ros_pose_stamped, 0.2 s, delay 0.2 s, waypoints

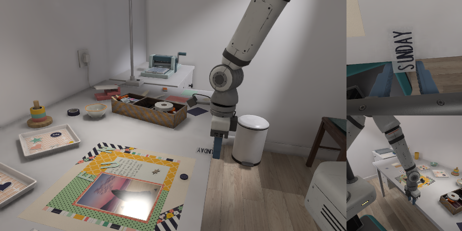R 364 343 749, 0 -1 -100, 97 -26 0, 35. Camera -210 505 1106, 92 -4 -39, -3 -100 4
pose: {position: {x: 0.3640, y: 0.3433, z: 0.7493}, orientation: {x: 0.792, y: 0.610, z: -0.003, w: 0.002}}
gripper: {position: 0.0350}

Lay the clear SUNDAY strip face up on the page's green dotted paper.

pose: {position: {x: 0.3636, y: 0.3438, z: 0.7556}, orientation: {x: 0.791, y: 0.612, z: -0.002, w: 0.002}}
gripper: {position: 0.0326}
